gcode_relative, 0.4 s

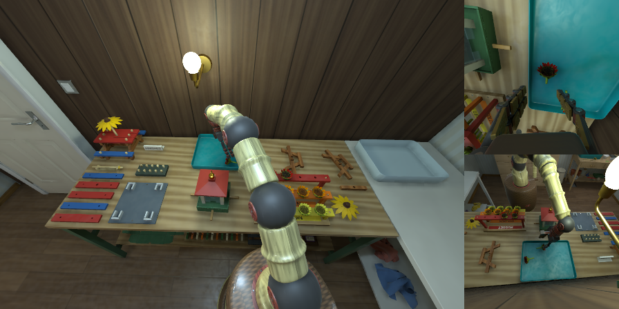R 751 -86 135, -20 -26 -94, 95 -27 -12, 69. Base. Camera 56 163 926, 62 -24 -75, -35 -94 0

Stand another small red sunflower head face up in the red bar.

G91 G1 X22.9 Y34.2 Z-31.8 A-8.1 B2.8 C0.3 S69.5
